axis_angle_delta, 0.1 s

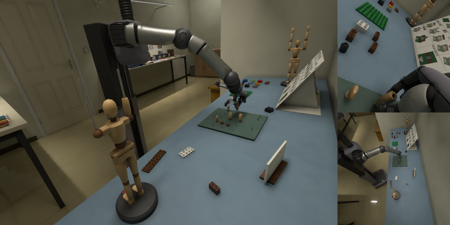R 617 -46 777, -7 8 -99, 79 61 -1, 5, tips 13 27 105, 13 51 106, 6 37 58, -9 34 51. Base. Camera 432 -922 1143, -22 89 -40, 98 19 -12

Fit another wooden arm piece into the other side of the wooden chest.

position: 0.0 0.1 0.4; rotation: -0.02 0.90 0.44 0.1; gripper: 0.0; thumb: 0.0 0.6 -0.1; index: 0.1 -0.6 -0.1; middle: 0.0 0.0 0.1; ring: 0.0 0.0 0.0
base: 0.0 0.0 0.0
